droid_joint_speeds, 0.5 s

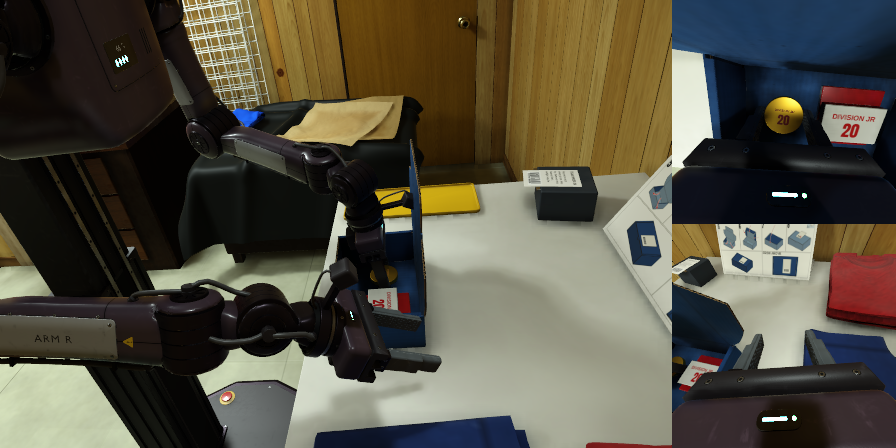R joints -24 21 2 108 -18 -19 20, 501 -248 949, 84 22 -50, 25 -97 0, 60. L joints 6 5 -32 82 -12 -76 43, 451 50 825, 16 0 -99, -1 -100 0, 54. Torso joints 884. Base. Camera 486 -655 1405, -13 83 -54, 99 6 -15

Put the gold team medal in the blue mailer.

[0.00, 0.00, 0.00, 0.00, 0.00, 0.00, 0.00, 0.45, 0.01, 0.00, -0.02, -0.04, 0.01, 0.03, 0.00, 0.40, 0.000, 0.000, 0.000, 0.000]
